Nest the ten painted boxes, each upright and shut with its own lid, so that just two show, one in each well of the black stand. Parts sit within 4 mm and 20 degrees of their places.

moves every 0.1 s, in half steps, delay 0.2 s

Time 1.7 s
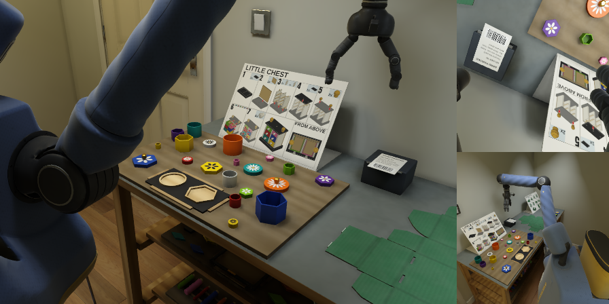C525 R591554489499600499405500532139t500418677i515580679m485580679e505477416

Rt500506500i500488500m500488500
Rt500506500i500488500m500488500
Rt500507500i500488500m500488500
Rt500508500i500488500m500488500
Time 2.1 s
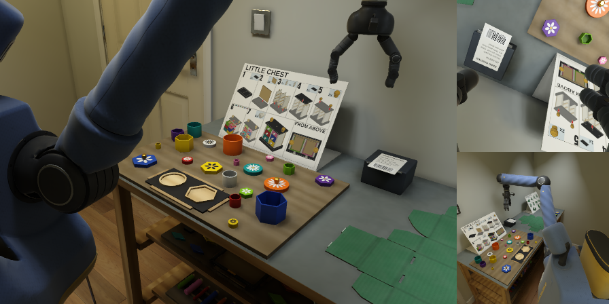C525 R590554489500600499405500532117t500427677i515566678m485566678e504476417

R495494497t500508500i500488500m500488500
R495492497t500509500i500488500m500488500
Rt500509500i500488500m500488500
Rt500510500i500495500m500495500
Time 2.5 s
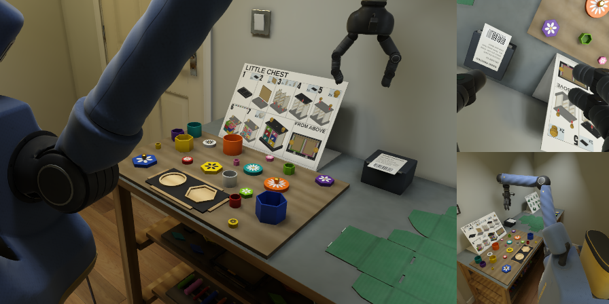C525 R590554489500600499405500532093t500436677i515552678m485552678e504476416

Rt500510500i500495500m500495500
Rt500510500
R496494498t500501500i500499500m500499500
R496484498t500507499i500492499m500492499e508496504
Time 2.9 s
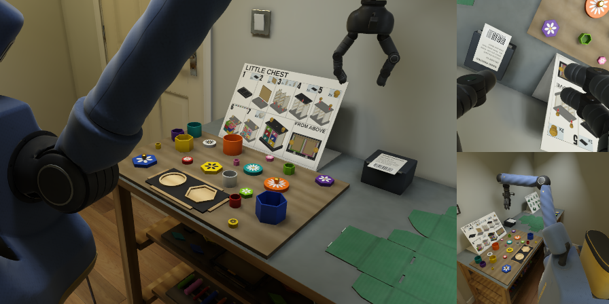C525 R590553489500600499405500532073t500448677i515544678m485544678e504476417

R496470498t500505500i500499500m500499500e511480504
R497454500e508466506
R497444500t500503500e503458513
R496444498e503458513
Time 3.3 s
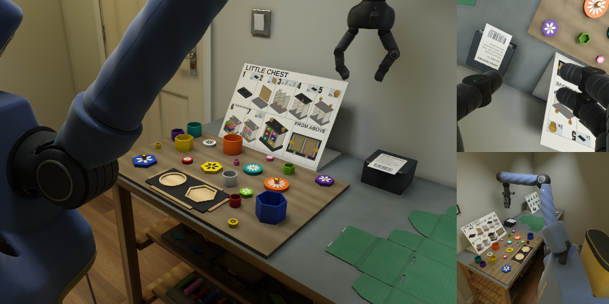C525 R590549489500600499405500532062t500455676i515540678m485540678e504473416

R496450498e505462509
R497456497e508464506
R499458498e509464505
R497468500e516468497
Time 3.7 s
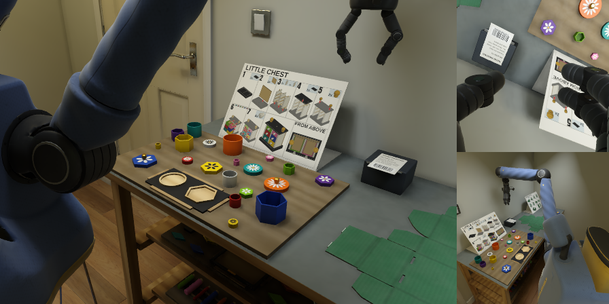C525 R590538489500600499405500532062t500457676i515541678m485541678e503463417

R494482499e513484497
hold
hold
hold
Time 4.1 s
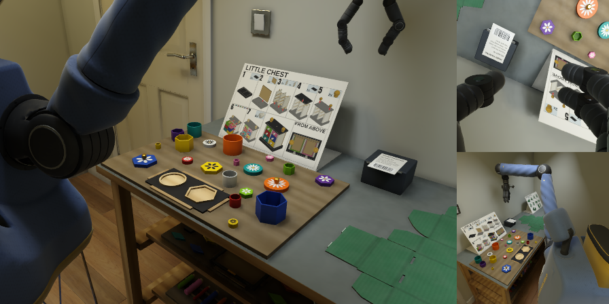C525 R590534489500600499405500532062t500457676i515541678m485541678e504456416

hold
hold
B500500495
B500501486
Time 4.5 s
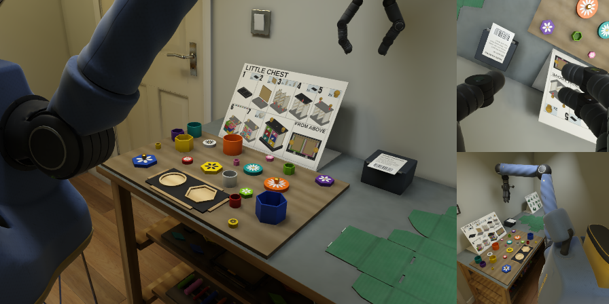C525 R590533489500600499405500532062t500457676i515541678m485541678e504456416

B500503476
R497496497 B500504465
B500505455
B500506447
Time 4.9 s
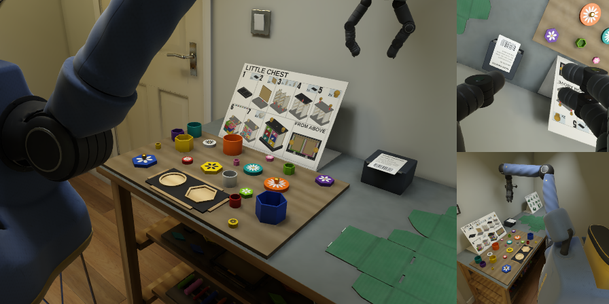C525 R593534477500600499407500536062t500457676i515541678m485541678e503456411

B500506438
B500507431
B501508426
B501508422
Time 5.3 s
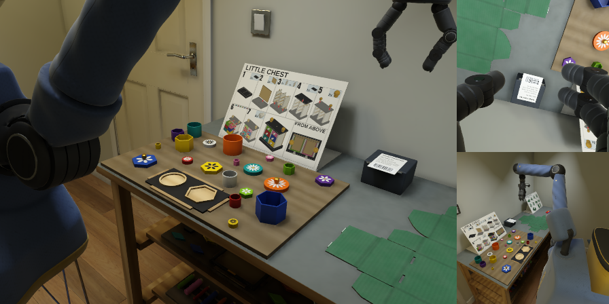C525 R597533439499600499414500551062t500457676i515541678m485541678e498456390

B500508420
B500508418
B500508418
B500508421
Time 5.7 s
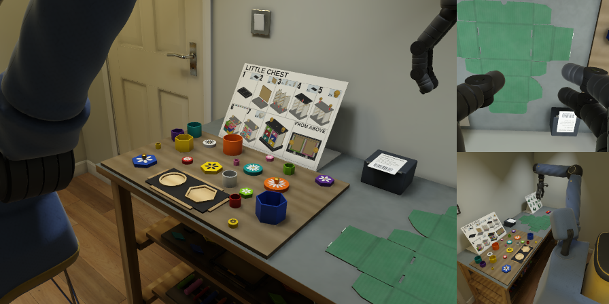C525 R592534385499600500428500570062t500457676i515541678m485541678e486456361

B500508425
B501508430
B501507437
B500506444
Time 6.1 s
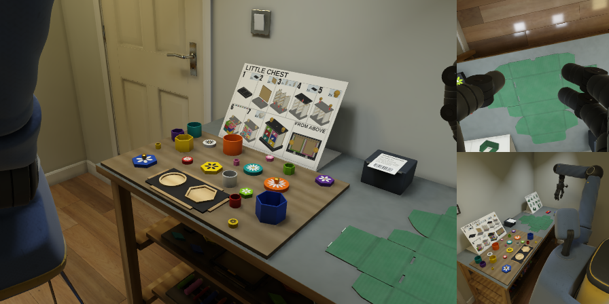C525 R575533334499600500446500584062t500457676i515541678m485541678e466456335

B500505452
B500504461
B500503472
B500502482
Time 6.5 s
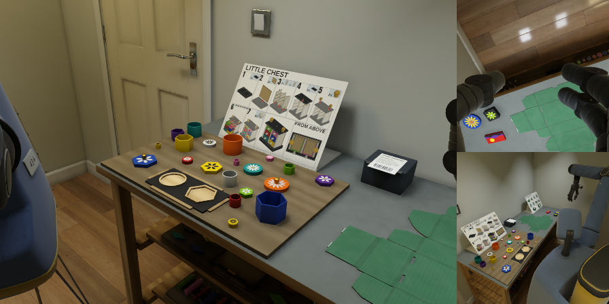C525 R557533302499600500460500592062t500457676i515541678m485541678e448456319

hold
hold
hold
hold
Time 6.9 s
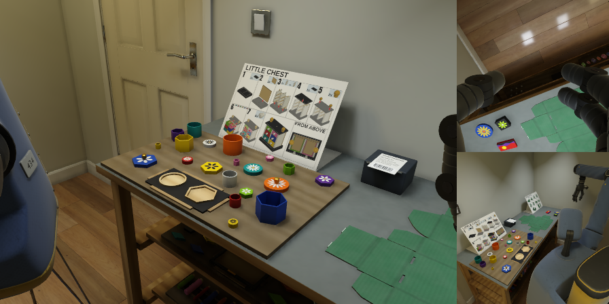C525 R552533294499600500464500593062t500457676i515541678m485541678e441456315

hold
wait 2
R496498501
R494498499502502499500
R493498498
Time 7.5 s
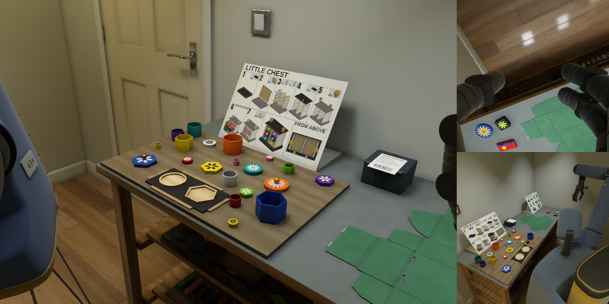C525 R552533294499600500464500593062t500457676i515541678m485541678e441456315

R493498495504502499500
R493498498504504499500
R492500496504504499500
R491500495504504499500
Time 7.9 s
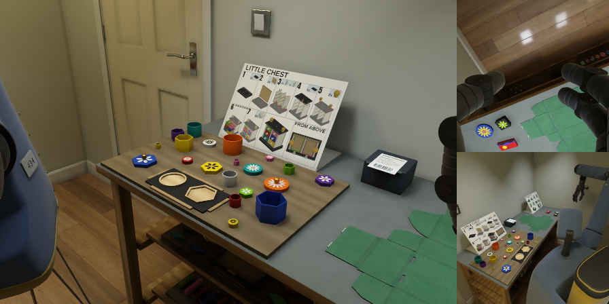C525 R551534294500600502466498594062t500457676i515541678m485541678e440457313

R491500495504506499500
R489500493504506499500
R489500493506506498500
R489502493506506498500
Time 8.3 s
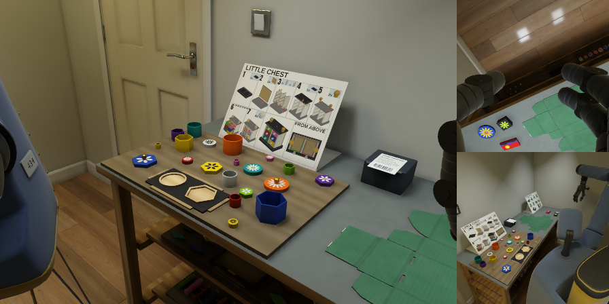C525 R550535292501600505470495595062t500457676i515541678m485541678e439458309

R488504492507508499500e494514477
R488504492509508498500e494514477
R486504493509508498500
R486504493509508498500
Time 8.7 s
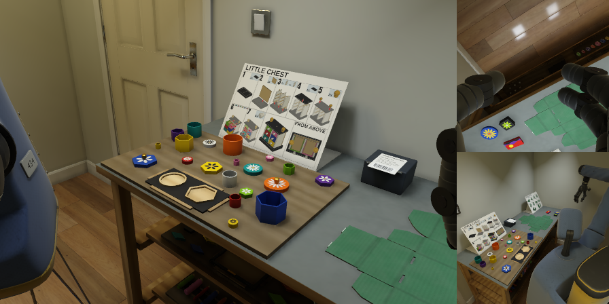C525 R548536290502599510475491596062t500457676i515541678m485541678e436460304

R486504493510508500500
R486506493512508498500
R486508493512510498500
R486508493512510498500e488524463
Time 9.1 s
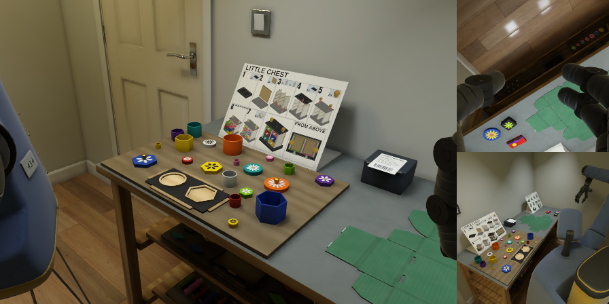C525 R546538289504598517480484597062t500457676i515541678m485541678e432463298

R488508495512510498500
R486508496513510500500
R486510496513510500500
R487510497516510500500
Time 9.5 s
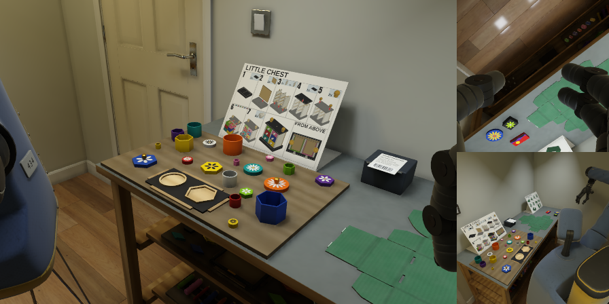C525 R544540288507597525487476596062t500457676i515541678m485541678e428468290

R487510500516510500500e488534460
R487512500516512500500e488534460
R488512502516512500500e488538460
R490512503516510500500
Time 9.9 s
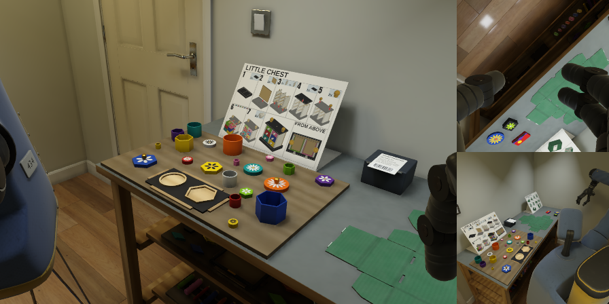C525 R542543287509593535494466594062t500457676i515541678m485541678e424474281

R491512505517510502500
R491512508518510503500
R490512510518508503500
R493512514518508503500e494550461
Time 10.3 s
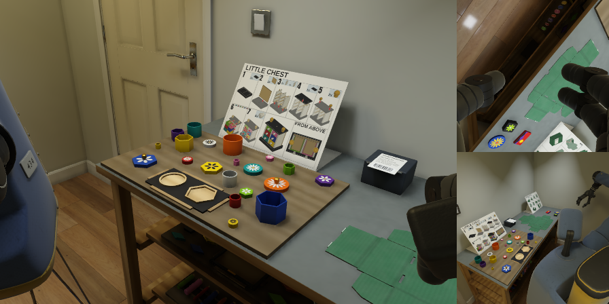C525 R541546288512589545502455589062t500457676i515541678m485541678e420483273

R494512515520508502500e494552461
R494512515520508502500e495554463
R495512519519508505500
R497512521519508505500
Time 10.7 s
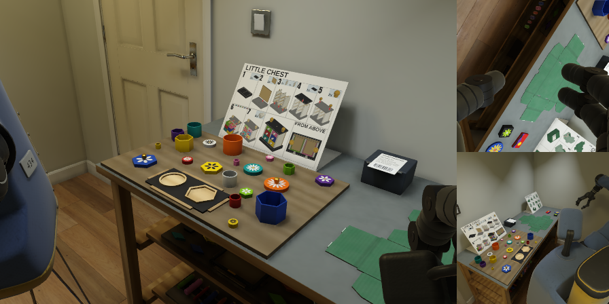C525 R540549291513582556509443582062t500457676i515541678m485541678e418493264

R498512523519506505500
R498512525519504505500e507560471
R500512528521504506500e510558474
R501512533521504506500e512564474
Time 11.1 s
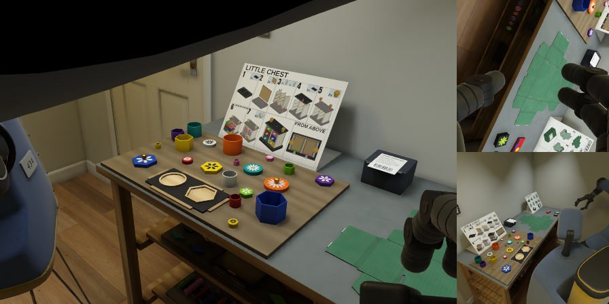C525 R540552295514574566515432572062t500457676i515541678m485541678e417507256

R502512534521502506500
R504512536521502506500
R506512539519500508500
R507512543519498508500
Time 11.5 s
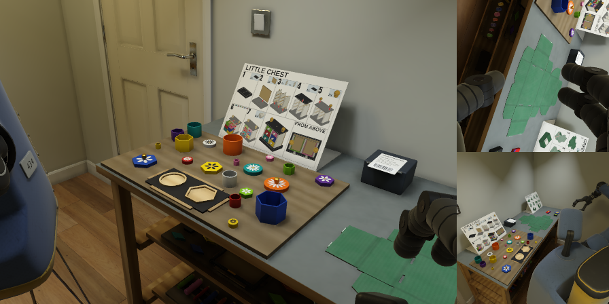C525 R541555303512564576520423561062t500457676i515541678m485541678e419520250

R508510548519498508500e530564489
R509510549518498506500e528566490
R510510554518496506500
R513510560519494508500
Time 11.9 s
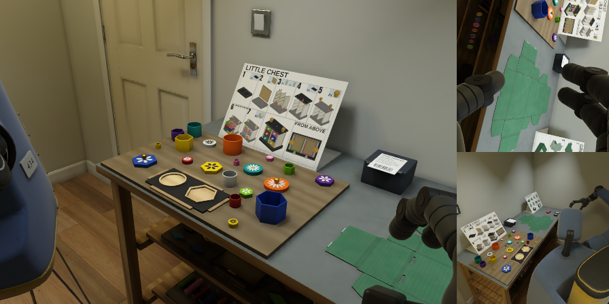C525 R543558312508553584524417550062t500457676i515541678m485541678e424536247

R514510564518494509500
R513508567516492507500
R514508571515492506500e553562514
R517510574512490505500e560560516
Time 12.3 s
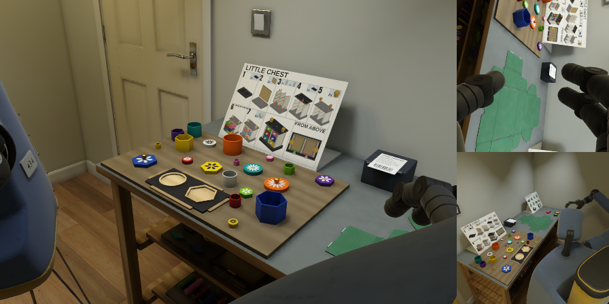C525 R546560325502542591527413540062t500457676i515541678m485541678e432550246

R518512578512490505500e563558520
R519516583512490505500e564558525
R517512587510488502500e564552528
R517516590508488504500e565546535
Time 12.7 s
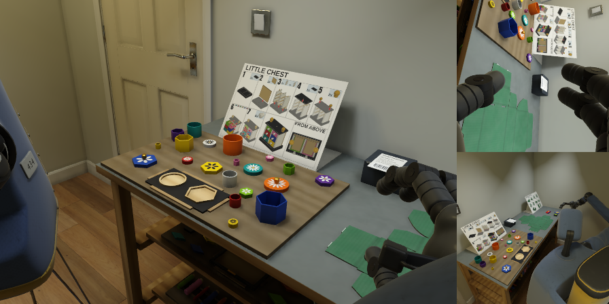C525 R551563341493533594529410534062t500457676i515541678m485541678e445563249

R517512603508486501500e574546540
R517516613507484502500e577544550
R514512605506486501500e571534545
R509506606506486501500e571530548
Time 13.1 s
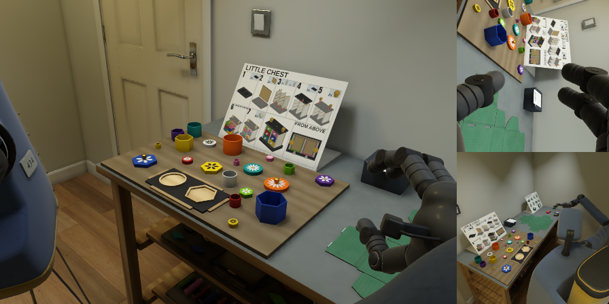C525 R555567360483528595527409531062t500457676i515541678m485541678e459573256

R505502610504486499500e567528553
R502500612503486500500e568520555
R499496615502486499500e570512557
R494492616500486497500e565508560
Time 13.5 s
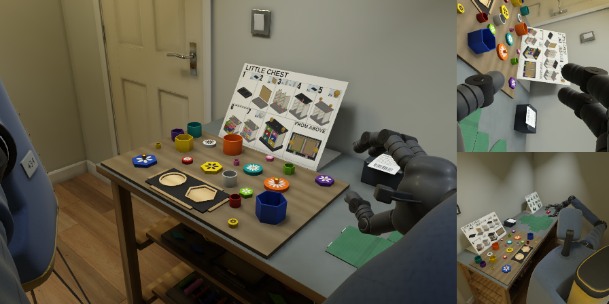C525 R557568383473525593524408531062t500457676i515541678m485541678e474580267

R488490618500484497500e567504566
R486486618500484497500e563496567
R481484619500484497500e563496570
R476480618499486496500e560490567
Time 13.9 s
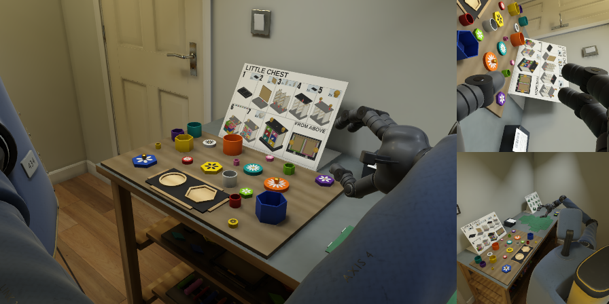C525 R556567408462525589519408534062t500457676i515541678m485541678e489582280

R471478619498486494500e556486571
R466476616498486494500e554476569
R460476618495484494500e553470578
R458476612495484494500e546468578
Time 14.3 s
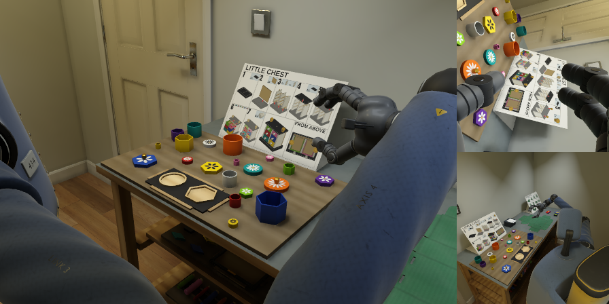C525 R551564433453528584512408537062t500457676i515541678m485541678e503579296

R454478611494486492500e545468577
R451474607494486492500e539460576
R445478607494486492500e533458579
R444478603492486491500e533456579
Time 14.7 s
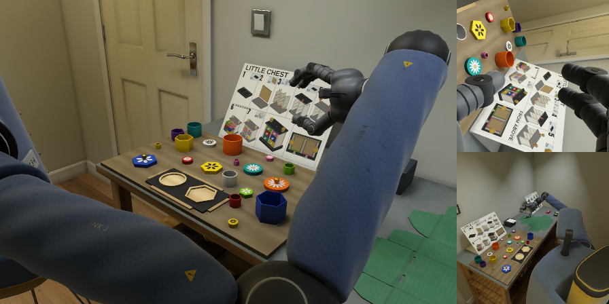C525 R542560457445534576503409542062t500457676i515541678m485541678e514572313

R439478599494488489500e528450578
R437484596491488489500e524452576
R434480593491488489500e519444577
R433488589491488489500e515448578
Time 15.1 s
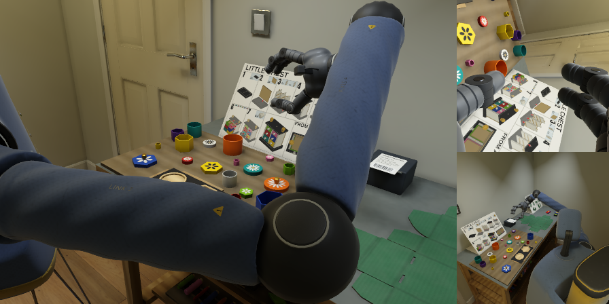C525 R530556479439541568492412547062t500457676i515541678m485541678e521562330

R433484586493488488500e511442576
R432488581491490486500e507442575
R431492577490490488500e504444574
R430492573490490488500e500442572
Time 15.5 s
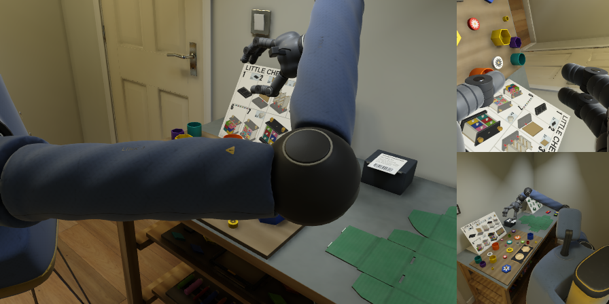C525 R517554497437551559480416551062t500457676i515541678m485541678e525550347

R432496569490490488500e496440571
R432498566490490485500e492438572
R436500560490492485500e487438570
R436504558490492485500e485442567
